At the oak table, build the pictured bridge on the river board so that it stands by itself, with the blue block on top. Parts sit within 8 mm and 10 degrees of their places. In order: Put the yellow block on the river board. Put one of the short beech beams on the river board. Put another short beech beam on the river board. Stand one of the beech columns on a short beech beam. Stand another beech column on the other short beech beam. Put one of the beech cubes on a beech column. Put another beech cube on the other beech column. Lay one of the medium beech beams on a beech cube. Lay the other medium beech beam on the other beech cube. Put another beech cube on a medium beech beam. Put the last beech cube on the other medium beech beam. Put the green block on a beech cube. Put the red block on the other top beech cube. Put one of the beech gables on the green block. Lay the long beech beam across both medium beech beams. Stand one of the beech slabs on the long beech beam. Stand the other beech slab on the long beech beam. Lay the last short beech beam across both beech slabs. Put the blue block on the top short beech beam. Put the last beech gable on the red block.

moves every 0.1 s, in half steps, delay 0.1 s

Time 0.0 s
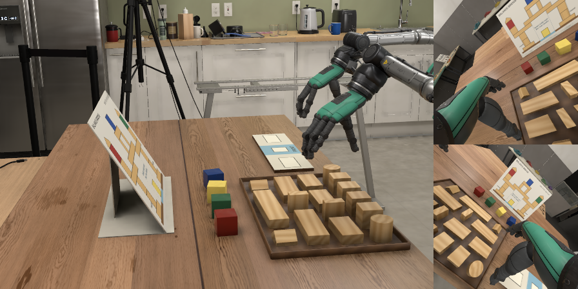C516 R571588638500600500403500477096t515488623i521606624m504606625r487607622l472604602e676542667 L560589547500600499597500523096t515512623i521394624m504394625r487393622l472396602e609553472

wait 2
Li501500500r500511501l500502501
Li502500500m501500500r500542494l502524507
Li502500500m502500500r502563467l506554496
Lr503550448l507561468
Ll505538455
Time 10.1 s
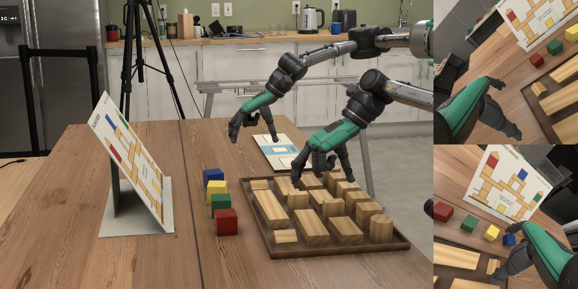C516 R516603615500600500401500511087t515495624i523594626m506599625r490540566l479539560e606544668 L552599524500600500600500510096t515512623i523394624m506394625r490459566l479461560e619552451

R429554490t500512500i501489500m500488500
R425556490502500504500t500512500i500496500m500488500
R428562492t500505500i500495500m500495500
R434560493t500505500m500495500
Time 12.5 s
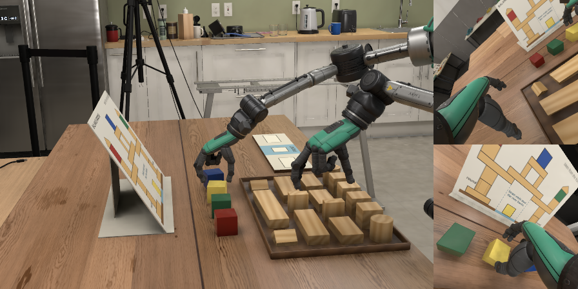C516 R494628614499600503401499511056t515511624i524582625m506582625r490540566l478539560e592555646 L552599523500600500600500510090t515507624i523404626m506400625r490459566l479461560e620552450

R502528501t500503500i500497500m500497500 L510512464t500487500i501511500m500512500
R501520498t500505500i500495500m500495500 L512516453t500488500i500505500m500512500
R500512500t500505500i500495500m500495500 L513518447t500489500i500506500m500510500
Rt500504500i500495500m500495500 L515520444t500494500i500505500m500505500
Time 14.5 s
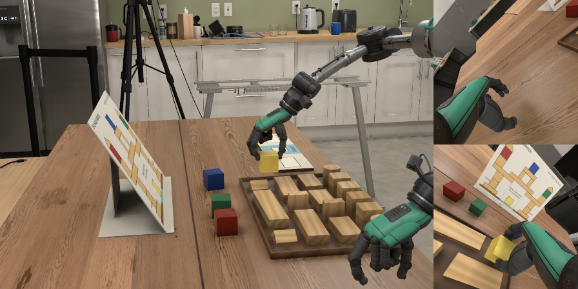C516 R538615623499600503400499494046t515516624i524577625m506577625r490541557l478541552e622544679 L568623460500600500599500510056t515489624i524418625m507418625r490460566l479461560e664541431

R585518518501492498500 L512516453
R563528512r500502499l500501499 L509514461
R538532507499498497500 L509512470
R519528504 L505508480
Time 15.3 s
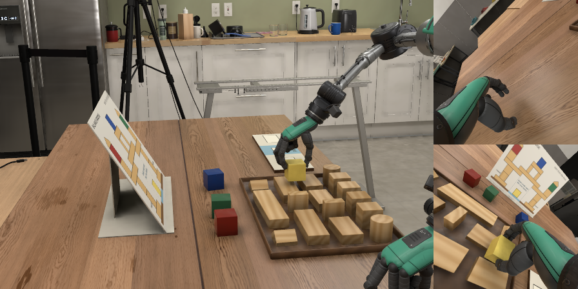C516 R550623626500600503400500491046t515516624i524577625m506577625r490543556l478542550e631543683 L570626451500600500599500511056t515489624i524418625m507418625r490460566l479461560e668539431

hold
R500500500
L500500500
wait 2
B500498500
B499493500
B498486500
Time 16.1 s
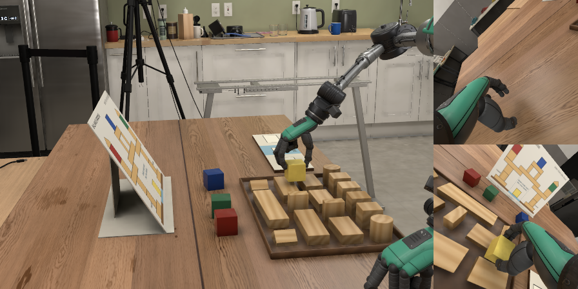C516 R550623627500600503400500491046t515516624i524577625m506577625r490543556l478542550e631543685 L570627452500600500599500511056t515489624i524418625m507418625r490460566l479461560e668539433

B498479500
R501500505499500502500 B497472501
R500500504 B496466501
B495460500
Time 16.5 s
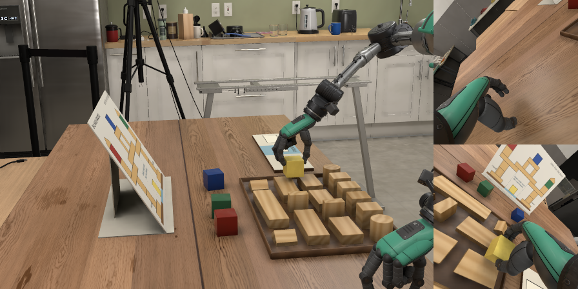C516 R550623638499600503400499491046t515516624i524577625m506577625r490543556l478542550e631543696 L571627464500600500599500511056t515489624i524418625m507418625r490460566l479461560e668539444

B495454500
B495450501
B494447501
B493444501
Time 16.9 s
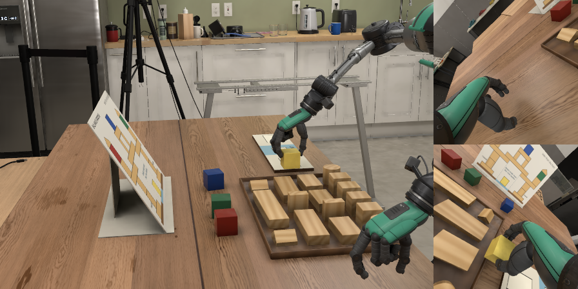C516 R550623663499600503400499491046t515516624i524577625m506577625r490543556l478542550e631543717 L571627488500600500599500511056t515489624i524418625m507418625r490460566l479461560e668539465

B493442501
B494442501
B494442501
B493443501
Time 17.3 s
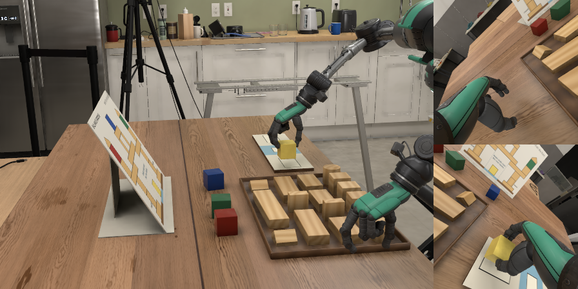C516 R550623684499600503400499491046t515516624i524577625m506577625r490543556l478542550e631543742 L572626510500600500599500511056t515489624i524418625m507418625r490460566l479461560e669539491

B493445501
B494449501
B495453501
B495458500
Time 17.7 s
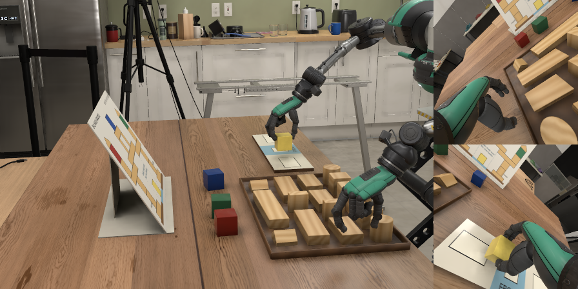C516 R550623707499600503400499490046t515516624i524577625m506577625r490543556l478542550e631543765 L572626532500600500599500511056t515489624i524418625m507418625r490460566l479461560e670539513

B496463500
B497469501
B497476501
B498484500
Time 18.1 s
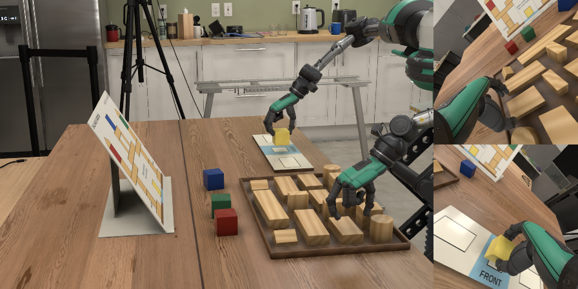C516 R550623721499600503400499490046t515516624i524577625m506577625r490543556l478542550e631543779 L572626546500600500599500512056t515489624i524418625m507418625r490460566l479461560e670539527

Rt502515498 B499491500
hold
hold
hold
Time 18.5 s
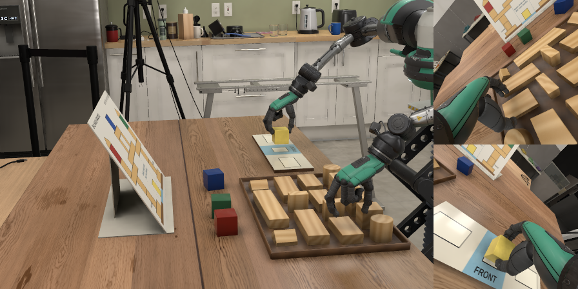C516 R550623722499600503400499490046t516516624i524577625m506577625r490543556l478542550e631543781 L572627548500600500599500512056t515489624i524418625m507418625r490460566l479461560e670539529

hold
hold
R500512507
R501526514502500501500
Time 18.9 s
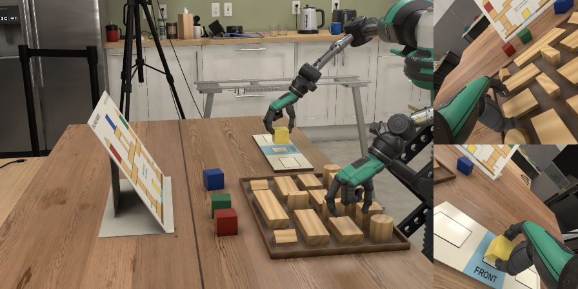C516 R550625724499600503400499490046t516516624i524577625m506577625r490543556l478542550e631543781 L573626548500600500599500512056t515489624i524418625m507418625r490460566l479461560e670539529

R502534513
R499532509t500511498i500495499m500494498
R500522504t500504500i500498500m500498500
R501510503t500499500i500501500m500501500
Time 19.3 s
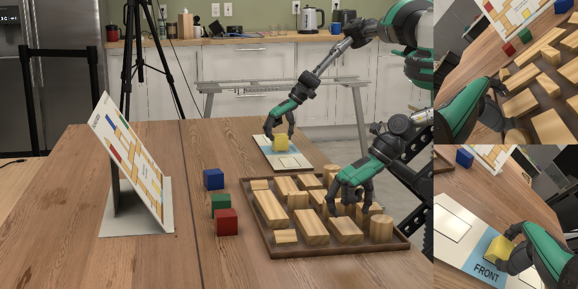C516 R550630725499600504400499490047t516515624i524578625m506577626r490543556l478542550e630545780 L572626548500600500599500512056t515489624i524418625m507418625r490460566l479461560e670539529

Rt500499500
R502500501t500499500i500502500m500502500
R500498500t500498500i500502500m500502500
R500492500t500496500i500504500m500504500
R501476498t500497500i500503500r500500501l500500501
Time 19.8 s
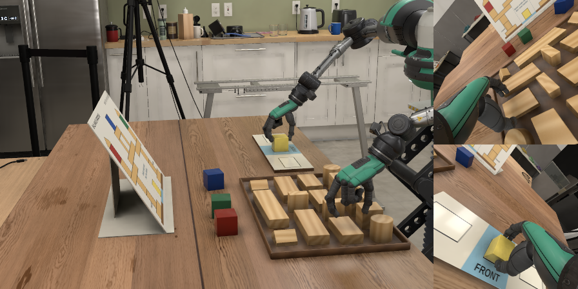C516 R550630725499600504400499490053t516512624i524581625m506581626r490543556l478542550e630545780 L573627548500600500599500512056t515489624i524418625m507418625r490460566l479461560e670539529

R500458496r500498504l500499503
R503444476t499500500r500499504l501497504
R506442452r500498506l500499504
R510456422l500500502
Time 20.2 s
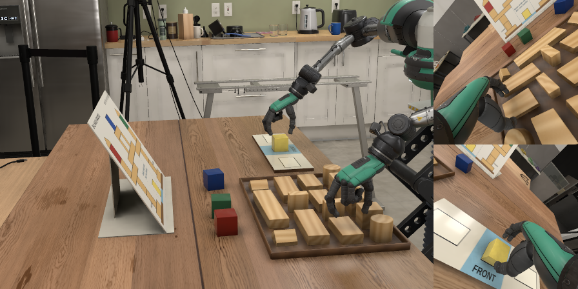C516 R551619720498600504400499490057t515511624i524582625m506583626r490541560l478539555e631543781 L573626548500600500599500512056t515489624i524418625m507418625r490460566l479461560e670539529

R512476400r500500504l500500502
R513492389r500500502e428524461
R516502388r500500502l501500502e424526452
R513506389r500500502e425532443
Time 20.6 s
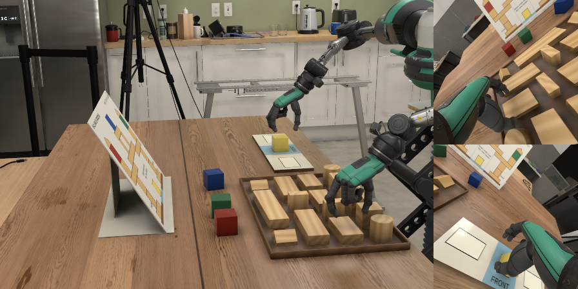C516 R553617697498600504400499490057t515511624i524582625m506583626r490540564l478540557e616548773 L573627548500600500599500512056t515489624i524418625m507418625r490460566l479461560e670539529

R515508390497500501500r500500502l500500502e428534433
R515508390e432532426
R513508389e436532417
R514508387l501500501e442532411
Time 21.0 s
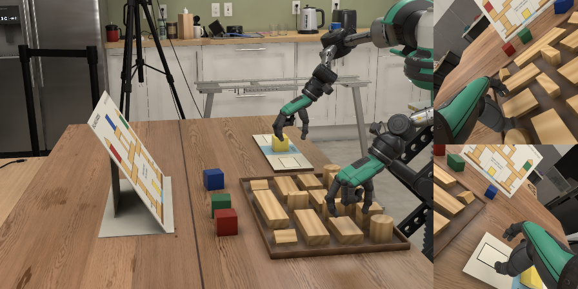C516 R556619673498600502400498490057t515511624i524582625m506583626r490540566l478540559e601555757 L572626548500600500599500512056t515489624i524418625m507418625r490460566l479461560e670539529

R515508390498498499500e449530406
R515508390e458528403
R515508390e468526399
R515512390e476524397
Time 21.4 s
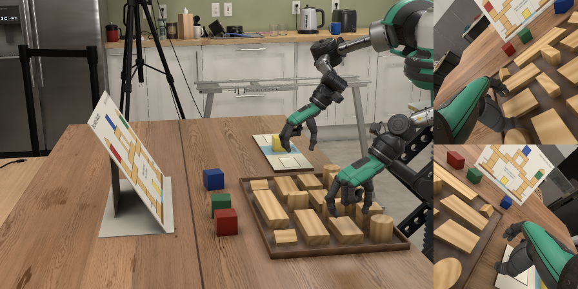C516 R558620648499600502401499490057t515511624i524582625m506583626r490540566l479540559e591562736 L572626548500600500599500512056t515489624i524418625m507418625r490460566l479461560e670539529

R515520397e485524400
R512526421e494522421
R507530446
R504526474
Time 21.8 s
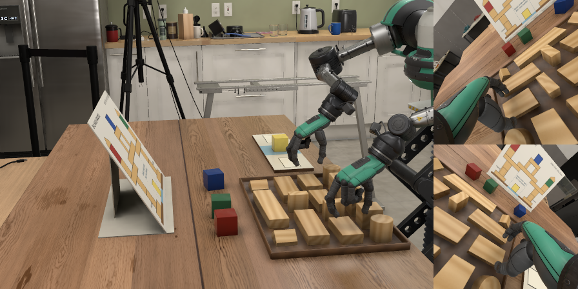C516 R561625632499600502401499490057t515511624i524582625m506583626r490540566l479540559e589566718 L573627548500600500599500512056t515489624i524418625m507418625r490460566l479461560e670539529

R501516494
R499508502
R499504502
hold
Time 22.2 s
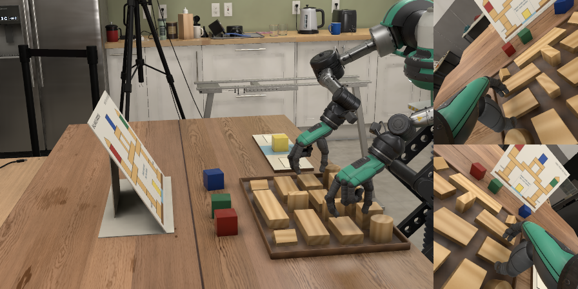C516 R561628630498600502401498489057t515511624i524582625m506583626r490540566l479540559e590568717 L573626548500600500599500512056t515489624i524418625m507418625r490460566l479461560e670539529

hold
R502500501
hold
hold
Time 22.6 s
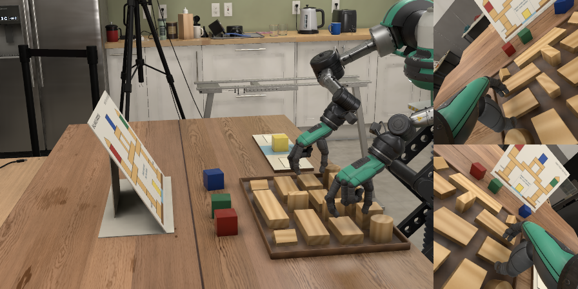C516 R561629630498600502401498489057t515511624i524582625m506583626r490540566l479540559e590568717 L573626548500600500599500512056t515489624i524418625m507418625r490460566l479461560e670539529

hold
R502512504 L496516507
R505526508498500499500 L493534515
R503534507 L493548515500502500500
R501534503t500503500i500497500m500497500 L494548510t500497500i500503500m500503500
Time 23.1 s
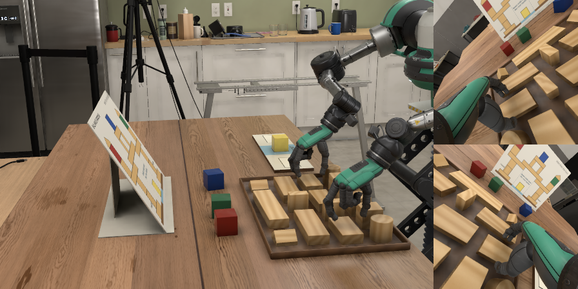C516 R562632631499600501401499489057t515511624i524582625m506583626r490540566l479540559e591570718 L572631550500600500599500511056t515489624i524418625m507418625r490460566l479461560e666542529

R500526500t500505500i500495500m500495500 L498532503t500495500i500505500m500505500
R502516501t500505500i500495500m500495500 L502516501t500495500i500505500m500505500
Rt500504500i500495500m500494500 Lt500496500i500505500m500505500
R502502501t500501500i500499500m500499500 Lt500498500i500501500m500501500
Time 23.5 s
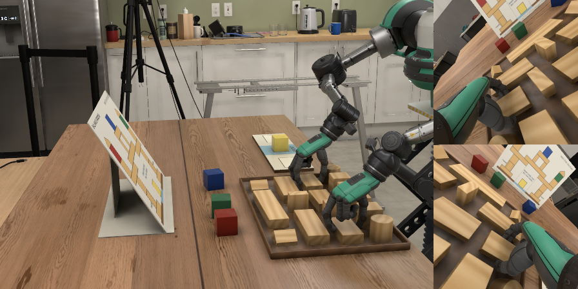C516 R562637631498600501401499489048t515515625i524578625m506578626r490540566l479540559e592571717 L571638551500600500599500511048t515485624i524422625m507422625r490460566l479461560e665545530

Rt500506499i500498500m500497499r500500499l500500499 Lt500492499i499503500m500503499r500500498l500500499
R500498500t501512498i499496499m500495498r500500497l500500497 L500498500t501486498i499505499m500505498r500500497l501500497
R500486500t501515498i499494499m500493498e495488501 L500486500t501485498i499507499m499506498
R498468503r500500497l501500498 L499466502t501485498i500508499m499508499r500500497l501499497
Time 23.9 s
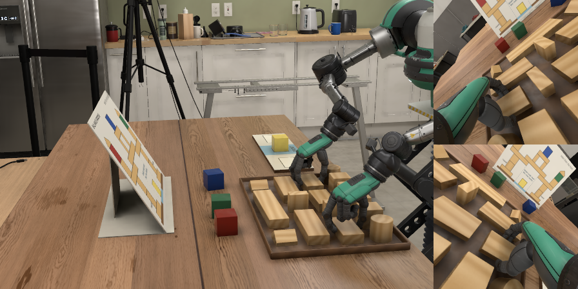C516 R562636631499600501401499489047t515516624i524578625m506578625r490540564l479540557e591571718 L571637551500600500599500511046t515484624i523422625m506422625r490460564l479461557e665544530

R497448521t501515498i500492499m500492498r500500497l501501498 L497440512r500500497l501500497
R495436546r500500497l501501498 L497424528
R492440572t500514498r500500497l500500498 L494428557r500500497l500500498
R489452592r500500497l500500498e506464590 L490444583
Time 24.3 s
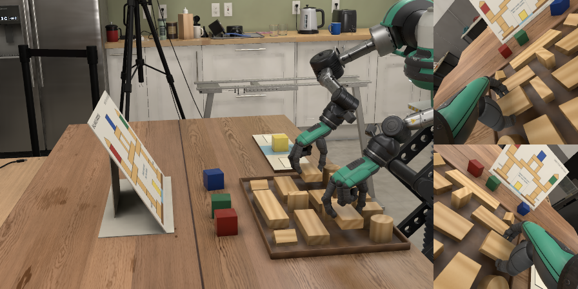C516 R561624640498600501401499490046t515516624i524577625m507577625r490540561l479540554e591565728 L570623557500600500599500511046t515484624i524423625m506423626r491460560l480461554e668540529

R486464601e516462598 L487464602m500507498r499500497l500499498
R486474604r500501497l500501498e527466598 L486480608
R485478606e539470598 L485492610
R486480604e546468593 L487496611r500499499l500499499
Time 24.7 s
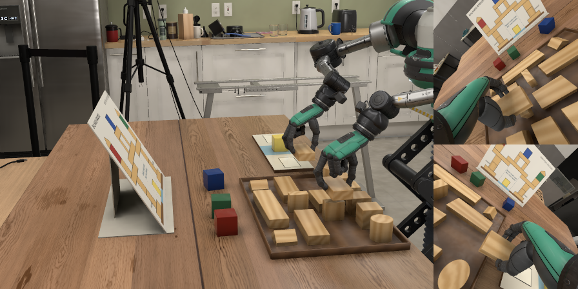C516 R558618662499600501401499490046t515516624i524577625m507577625r490541557l479541552e596558749 L568618580500600500599500511046t515484624i524423625m506423625r490460558l479460552e658546531

R485480606t501515498r499501499l500501499e552466588 L487500611
R487480607e560464583 L487504611e418544532
R487480607e567464575 L487508611r500499499l500499499
R488480605r500502499e572466567 L487508611500502500500
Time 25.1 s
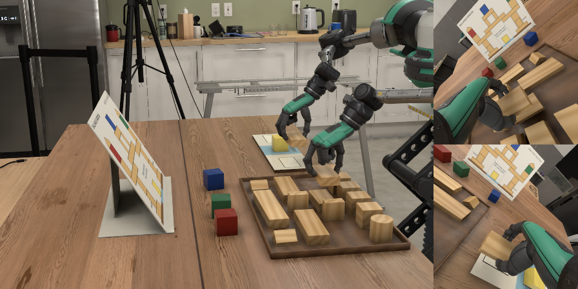C516 R556614682499600501401499490046t515516624i524577625m507577625r490542557l478542551e610550767 L565618601500600500599500511046t515484624i524423625m506423625r490459557l479459552e641556537

R488482605e575464562 L490510610
R487482607 L488508609r500498499
R485486606 L487506611
R487492607502502501500 L488508612
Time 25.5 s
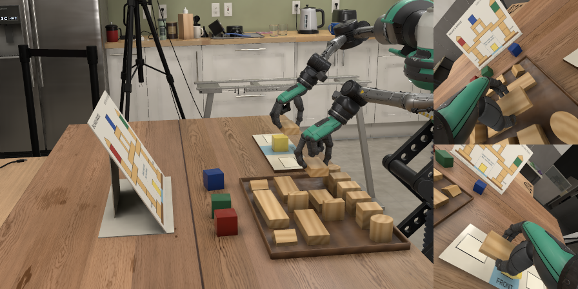C516 R553611706499600501401499489046t515516624i524577625m507577625r490543556l478542551e627543779 L563620625500600500599500510046t515484624i524423625m506423625r490457556l478458551e624566552

R486502608 L490510610e438528587
R487508607 L488508609500502500500e443522591
R488518605 L486506608e449520596
R489528603 L488510609e459518599
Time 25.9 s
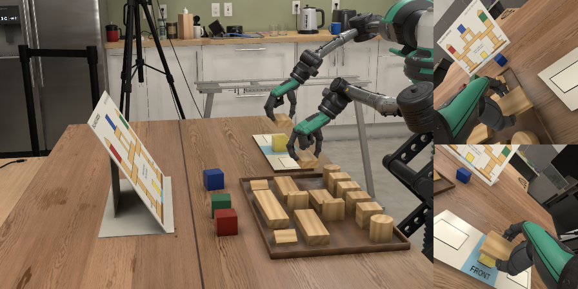C516 R551612729499600501400499490046t515516624i524577625m507577625r490543556l478542551e640539784 L560622649500600499600500509046t515484624i524423625m506423625r490457556l478458551e612572572

R488536600 L487508611e466514603
R488542598t502515498 L488510609e474510606
R489550592 L489514608e481508605
R489550584 L487518602e490504602
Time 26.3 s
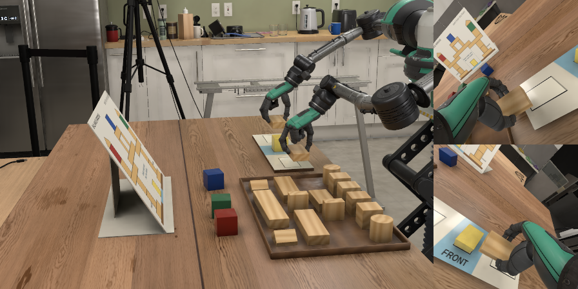C516 R548622753499600501400499490046t516516624i524577625m507577625r490543556l478542551e644538785 L558625676500600499600500509046t515484624i524423625m506423625r490457556l478458551e606574595

R494552564 L490526578e498504581
R497544540 L494530552
R499530518 L497526524
R500516504 L500518504
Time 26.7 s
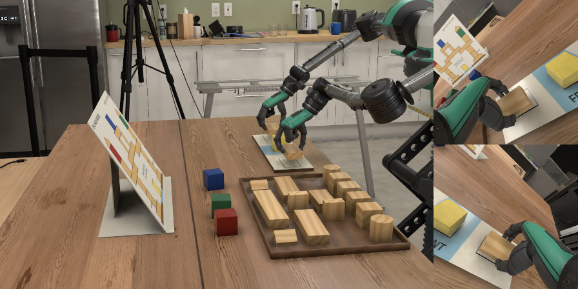C516 R547631763499600501401500490046t516516624i524577625m507577625r490543556l478542551e642539784 L556630688500600499600500509046t515484624i524423625m506423625r490457556l478458551e607575608

R499508497 L501510498
hold
R500500500
L498500499
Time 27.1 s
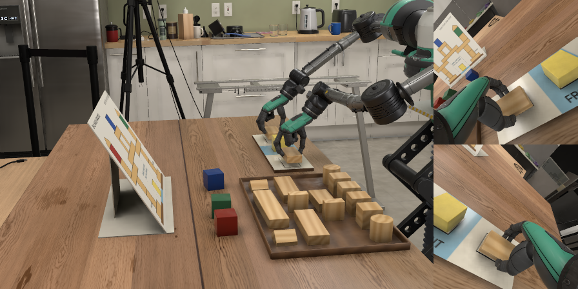C516 R547633763499600502400499490046t516516624i524577625m507577625r490543556l478542551e641540784 L556632688500600500600500509046t515484624i524423625m506423625r490457556l478458551e607576608

hold
L501500498
hold
hold
